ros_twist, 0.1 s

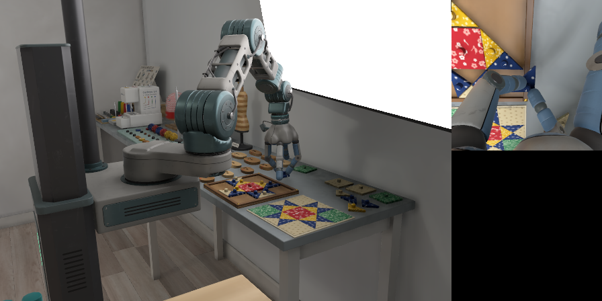R 545 88 67, 5 -4 -100, 74 -67 7, 10, tips 0 -14 158, 120 0 142, 0 15 157, -120 0 141. Base. Camera -245 -963 465, 46 85 -24, 87 -48 -3

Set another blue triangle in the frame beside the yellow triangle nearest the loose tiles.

twist: {linear: {x: -0.080, y: 0.164, z: -0.012}, angular: {x: -0.01, y: -0.01, z: -1.87}}
gripper: {position: 0.008}
thumb: {thumb_x: 0.000, thumb_y: 0.000, thumb_z: 0.000}
index: {index_x: 0.000, index_y: 0.000, index_z: 0.000}
middle: {middle_x: 0.000, middle_y: 0.000, middle_z: 0.000}
ring: {ring_x: 0.000, ring_y: 0.000, ring_z: 0.000}
cmd_vel: {linear: {x: 0.000, y: 0.000}, angular: {z: 0.00}}
